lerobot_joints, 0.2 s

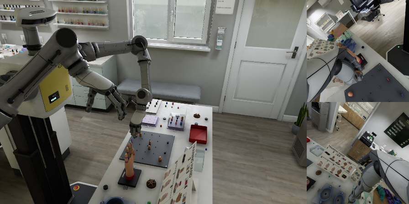R joints 70 75 -26 117 -100 101 -128, 514 -258 573, 0 0 -100, 100 0 0, 104, tips 9 -10 133, 25 112 135, 7 113 135, -11 113 131. L joints 84 58 -125 106 -34 16 91, 475 143 166, 1 4 -100, 9 100 4, 9, tips 16 -38 134, 25 -61 135, 7 -65 136, -11 -46 62. Torso joints 885. Base. Camera 812 -812 951, -20 85 -49, 97 24 1
{"right_j1.pos": 69.8, "right_j2.pos": 75.4, "right_j3.pos": -25.5, "right_j4.pos": 117.1, "right_j5.pos": -99.6, "right_j6.pos": 101.4, "right_j7.pos": -127.5, "right_grip.pos": 100, "right_thumb_x.pos": 8.8, "right_thumb_y.pos": -10.0, "right_thumb_z.pos": 133.1, "right_index_x.pos": 24.9, "right_index_y.pos": 112.2, "right_index_z.pos": 134.9, "right_middle_x.pos": 6.5, "right_middle_y.pos": 112.7, "right_middle_z.pos": 135.3, "right_ring_x.pos": -11.4, "right_ring_y.pos": 113.1, "right_ring_z.pos": 131.3, "left_j1.pos": 83.8, "left_j2.pos": 57.7, "left_j3.pos": -125.2, "left_j4.pos": 106.3, "left_j5.pos": -33.9, "left_j6.pos": 15.8, "left_j7.pos": 91.1, "left_grip.pos": 8, "left_thumb_x.pos": 16.4, "left_thumb_y.pos": -37.6, "left_thumb_z.pos": 134.4, "left_index_x.pos": 25.4, "left_index_y.pos": -60.6, "left_index_z.pos": 135.0, "left_middle_x.pos": 7.3, "left_middle_y.pos": -64.5, "left_middle_z.pos": 135.8, "left_ring_x.pos": -11.0, "left_ring_y.pos": -45.7, "left_ring_z.pos": 62.0, "t1.pos": 885.3, "forward.pos": 0.0, "left.pos": 0.0, "turn_left.pos": 0.0}

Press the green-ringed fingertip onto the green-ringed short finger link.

{"right_j1.pos": 69.6, "right_j2.pos": 75.4, "right_j3.pos": -25.5, "right_j4.pos": 117.2, "right_j5.pos": -99.7, "right_j6.pos": 101.2, "right_j7.pos": -127.5, "right_grip.pos": 100, "right_thumb_x.pos": 8.8, "right_thumb_y.pos": -9.9, "right_thumb_z.pos": 133.1, "right_index_x.pos": 24.9, "right_index_y.pos": 112.2, "right_index_z.pos": 134.9, "right_middle_x.pos": 6.5, "right_middle_y.pos": 112.7, "right_middle_z.pos": 135.4, "right_ring_x.pos": -11.4, "right_ring_y.pos": 113.1, "right_ring_z.pos": 131.4, "left_j1.pos": 92.2, "left_j2.pos": 54.9, "left_j3.pos": -134.0, "left_j4.pos": 115.4, "left_j5.pos": -27.7, "left_j6.pos": -4.0, "left_j7.pos": 104.2, "left_grip.pos": 0, "left_thumb_x.pos": 16.4, "left_thumb_y.pos": -45.7, "left_thumb_z.pos": 132.3, "left_index_x.pos": 24.8, "left_index_y.pos": -58.1, "left_index_z.pos": 134.3, "left_middle_x.pos": 7.0, "left_middle_y.pos": -58.6, "left_middle_z.pos": 133.5, "left_ring_x.pos": -11.0, "left_ring_y.pos": -45.7, "left_ring_z.pos": 61.9, "t1.pos": 886.2, "forward.pos": 0.0, "left.pos": -0.1, "turn_left.pos": 0.0}
